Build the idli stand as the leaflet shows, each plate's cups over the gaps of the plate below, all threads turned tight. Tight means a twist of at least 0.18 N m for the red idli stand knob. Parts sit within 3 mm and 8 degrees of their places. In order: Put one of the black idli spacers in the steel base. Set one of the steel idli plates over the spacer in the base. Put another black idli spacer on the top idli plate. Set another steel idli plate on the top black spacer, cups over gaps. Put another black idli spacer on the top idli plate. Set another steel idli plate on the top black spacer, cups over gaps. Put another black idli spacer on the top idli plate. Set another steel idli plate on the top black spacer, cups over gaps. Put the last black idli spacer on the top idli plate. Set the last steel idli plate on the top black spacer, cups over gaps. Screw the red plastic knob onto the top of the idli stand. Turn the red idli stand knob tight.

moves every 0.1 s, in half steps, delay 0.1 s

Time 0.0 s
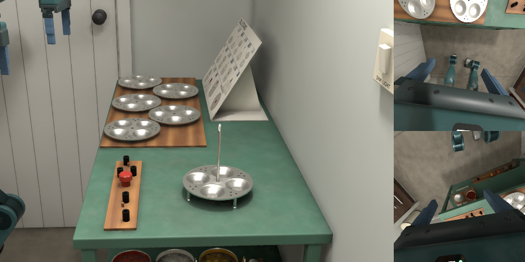C524 R376599537499600500512501599110e337555475 L397590610499600500487500401110e374551681

hold
B502499501
B506495505
B512489511
B518483517
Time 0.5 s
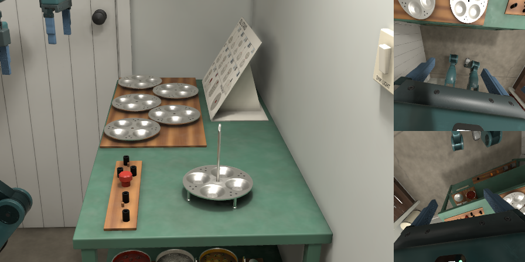C524 R379599537499600499511501599110e341555473 L399590610499600500489500401110e375551680

B524478521
B530474525
B534470529
B538467533
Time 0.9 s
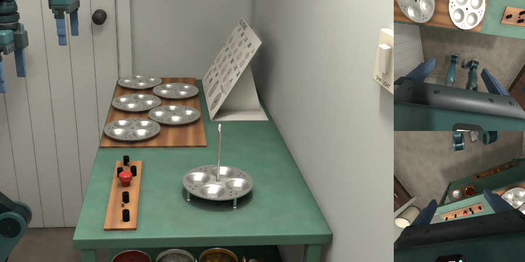C524 R396599531499600499503501600110e359555465 L410590605499600500497500400110e379551674

B540465535
B542465536
B542464537
B542464537
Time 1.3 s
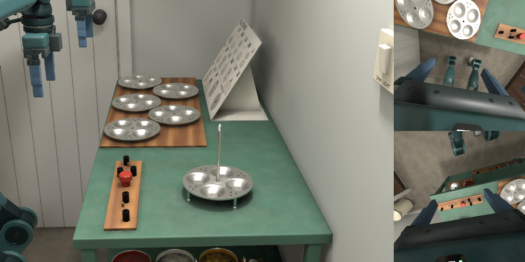C524 R415599526499600499493501600110e388555457 L422590602499600500506500400110e386551666

B541465536
B539467534
B535469531
B531473527
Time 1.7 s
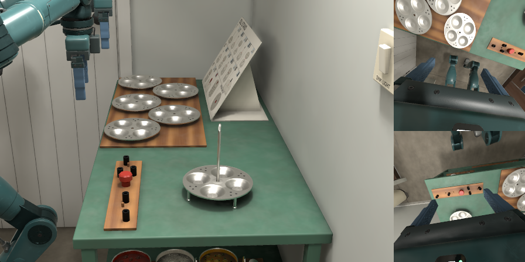C524 R438599523499600499483501598110e416555452 L437590599499600500517500401110e393551660

B526477523
B521482518
B514487513
B508492507
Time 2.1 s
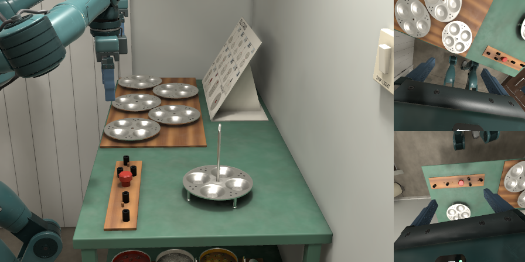C524 R448600522499600499478501598110e432555450 L443591598499600500522500402110e397551657

hold
hold
hold
hold
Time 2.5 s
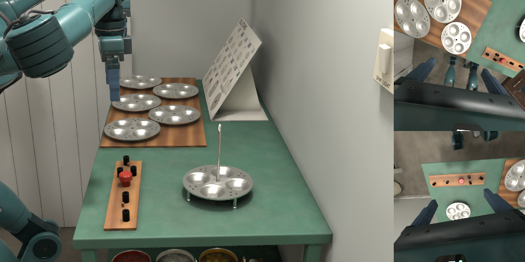C524 R448599522499600499478501597110e433555450 L443590598499600500522500402110e398551656

hold
R500516509503510507460
R499534521505522515460
R501562535510538526460
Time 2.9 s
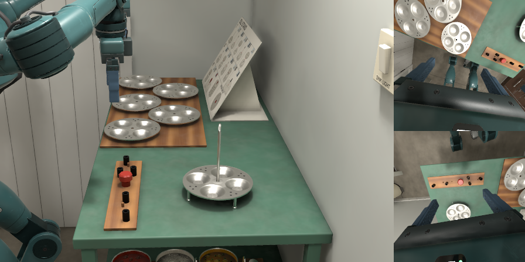C524 R448603524494600501485498599097e434556451 L443590598499600500522500402110e398551656

R501582548514550538460
R501596559517560545460
R502600565518566547460e521558517
R502602565520568546462
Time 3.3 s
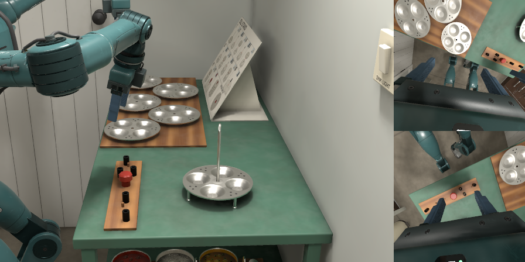C524 R448621535469593519528490596061e439567454 L444590598499600500522500402110e398551656

R506600564520568546500
R508596563519564544500
R509588560517558541500
R507568548513546532500
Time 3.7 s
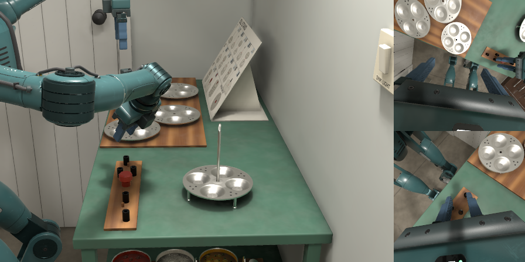C524 R449641549457577547570495572032e441583456 L444590598499600500522500402110e398551656

R506546531508532521500
R504520514504516509500
R502506504
hold
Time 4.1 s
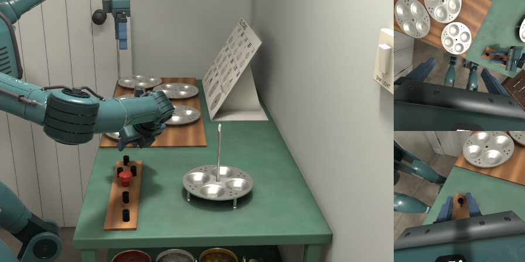C524 R450647552457571556580500560032e441588457 L443590598499600500522500402110e398551656

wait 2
R499504503
R495510504
R492522506
R492528506
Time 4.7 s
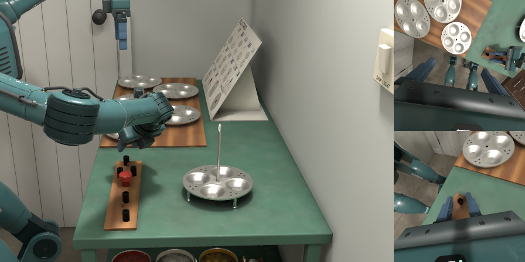C524 R449649553457571556580500561032e441589458 L443590598499600500522500402110e398551656

R494532505e502510508
R496530502e501510506
R498522501e499510503
R500514500e502504504
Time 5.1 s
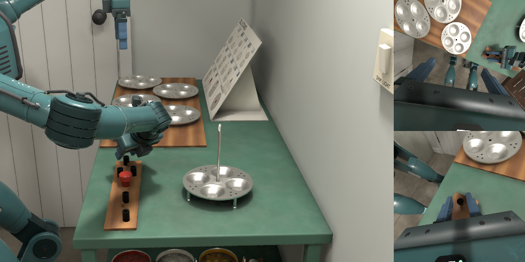C524 R448655554457571556579500561032e441592459 L444590598499600500522500402110e398551656

hold
R500502500
hold
R502500499500500500468
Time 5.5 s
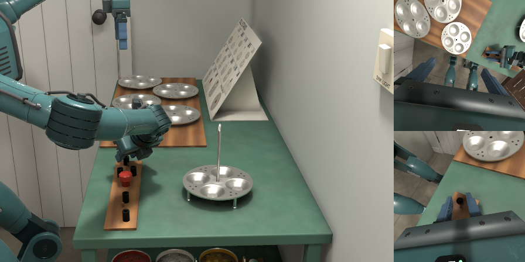C524 R448656554457571556580500561032e441591459 L443590598499600500522500402110e398551656

hold
R500500500
hold
hold
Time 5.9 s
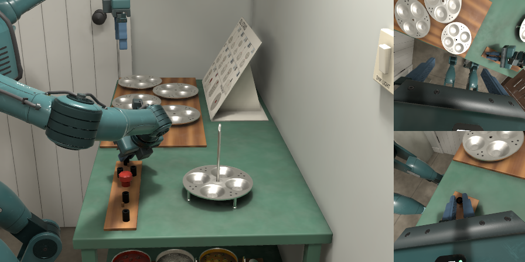C524 R448656554457571556580500561014e441591459 L443590598499600500522500402110e398551656

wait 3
R500490500 L498498505491500500460
R502476499500502500500 L495494513479500501460
R513456490500506500500 L491490524463500502460
R526442475500512500500 L490486531450498502460
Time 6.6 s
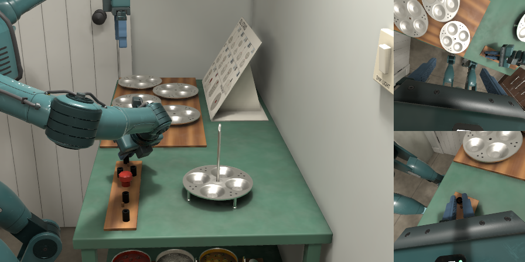C524 R449653554458571556580500560014e441589457 L443590600499599490522490403096e394555662

R547432455501522502500 L489484536441494501465
R566430438501530502500 L488482541436490501500
R579428425500536500500 L488482545436484501500e419554554
R584428420500538500500 L490484549436478500500e410548547
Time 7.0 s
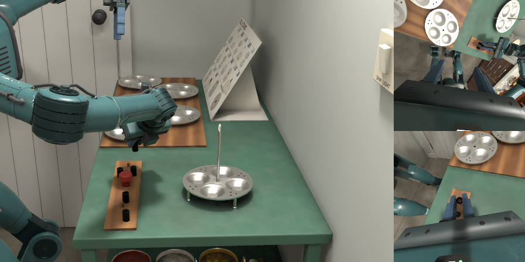C524 R460639543468571563589500545014e435582446 L441586607500586449527451417060e379566674

R585428418502540499500 L492484553437472497500
R585432418500540500500 L492486557438466496500
R587430417500540500500 L492488563443458496500
R585430418500538500500e479474479 L493490570445450497500
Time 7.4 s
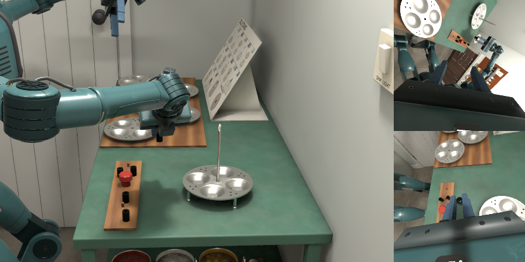C524 R480622524490571570599500514014e428577438 L439582621520551416542419460056e357576681

R581434419500536500500e484472485 L497496577449442495500
R576438426500534500500 L497504583454436495500
R557454444500528500500 L496514590463430497500
R540468463500518500500 L496524595471428499500
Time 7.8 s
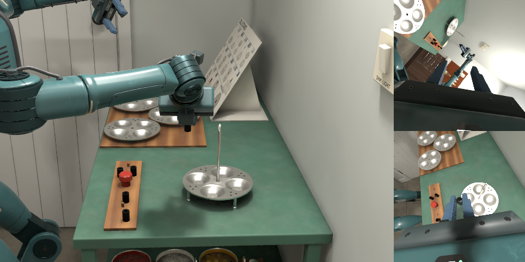C524 R495610509507571571600500490014e425573436 L438583638558523422547412510056e331577680

R520486482500510500500 L494534598480424500500
R506496495 L493546603490422502500
L491558606500420504500
L487570608506420508500
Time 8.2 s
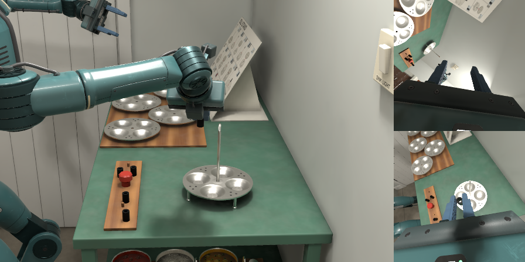C524 R498608507510571570599500486014e425572436 L437592659591518463533415540056e312574673

L484580607514422511500
L483588608521426512500
R500500500 L479598605528434513500
L478604599531440514500
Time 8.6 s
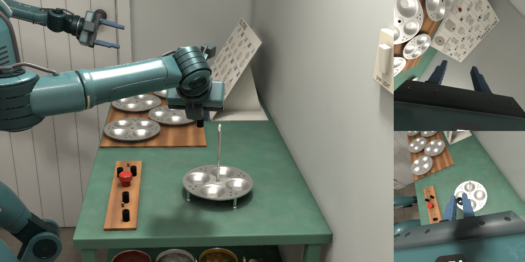C524 R498608507510571570599500486014e425572436 L434607678596526510519412543056e310571672

L478610594532444516500
L479612587532450516500
L481610577532458516500
L484600565529466515500
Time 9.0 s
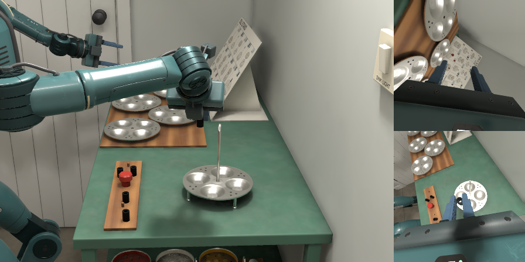C524 R498608507510571570599500486014e425572436 L429630697581529551515406529056e323575678

L489578547523476511500
L492552530514484507500
L496526515506492504500
hold
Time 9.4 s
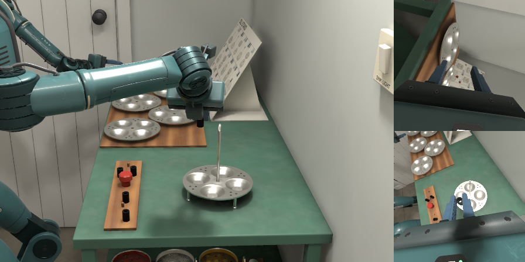C524 R498608507510571570599500486014e425572436 L427645706570526567518403518056e333581680

hold
hold
hold
R517504521 L504506503
R533508542 L506512504
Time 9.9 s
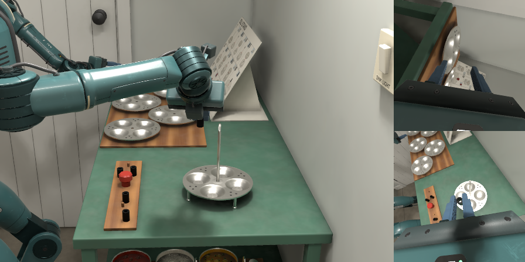C524 R498608507510571570599500486014e426572437 L427645706570526567519403518056e333581681

R544512559 L510524506
R545512558 L513528509
R539510550 L515524513
R531508536 L516518515
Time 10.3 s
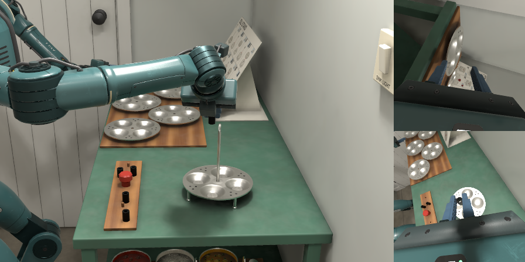C524 R507610518509571570599501486014e435573447 L429650708570526567519403518056e337584681

R516508519 L515508513
R504508505 L513502514
R500508500 L512502512
R500508500 L508502507500500500460
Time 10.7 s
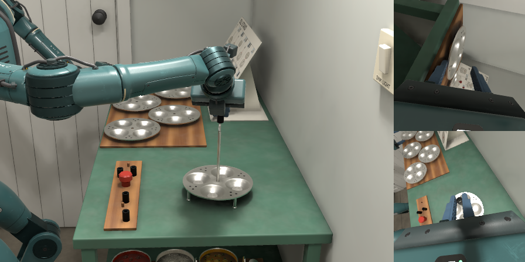C524 R510612522510571570599500486014e437574450 L432652711570526567519403518056e340585681

R500514500 L504502503500500500460
R500518500 L501500502500500500460
R500520500 L500498500500500500460
R500516500 L498498501500500500467
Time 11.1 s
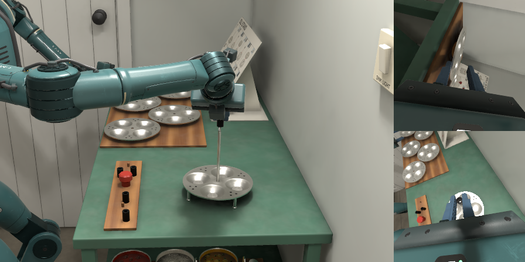C524 R510615522510571570599500486014e437575450 L433652711570526567519403518028e340586681

R502512499
R502508499
R501504502
hold
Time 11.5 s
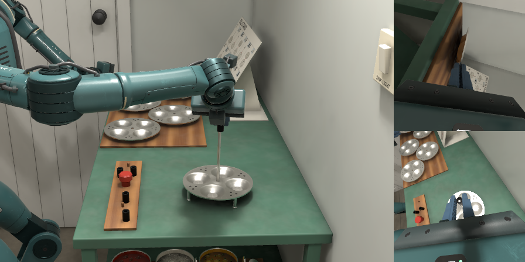C524 R510617522510571570599500486014e437576450 L433652711570526567518403518003e340585681

R499504503
R496504502
R497504499
R498506496
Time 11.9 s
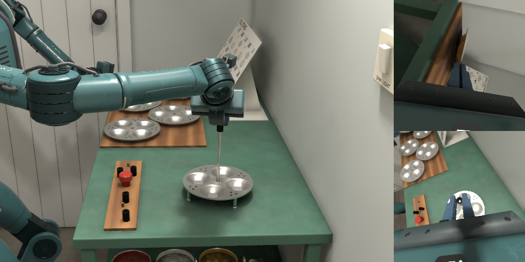C524 R510617522510570570599500486014e437576449 L433652711570525567518403518003e340586681

R500506496
R503506496
R504502500
hold
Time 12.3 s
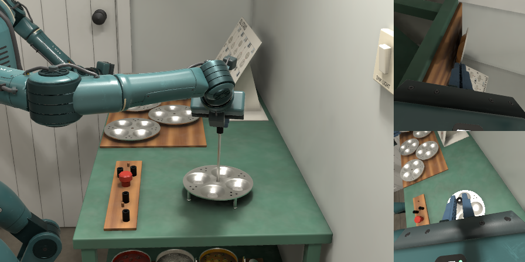C524 R510618522510571570599500486014e437576450 L433652711570525567518403518003e340586681

R501504502
R498506501
hold
hold
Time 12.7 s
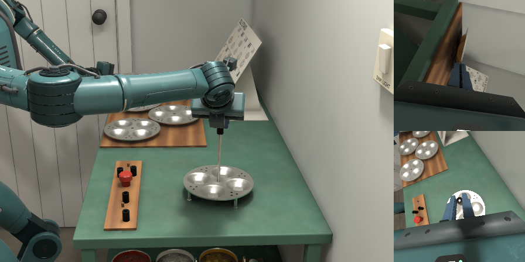C524 R510619522510571570599500486014e437577450 L433652711570525567518403518003e340586681

hold
R500510500
R500524500
R501544502
R501560502e502516504
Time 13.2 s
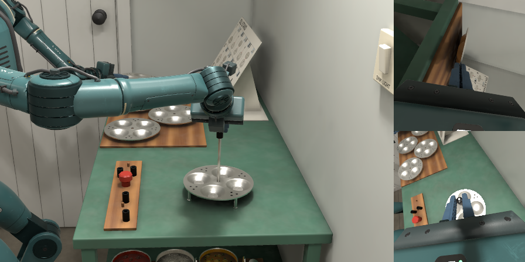C524 R510623522510571570599500486014e437579450 L433652711570525567518403518003e340586681

R500572500
R502574499
R502574499
R502572499
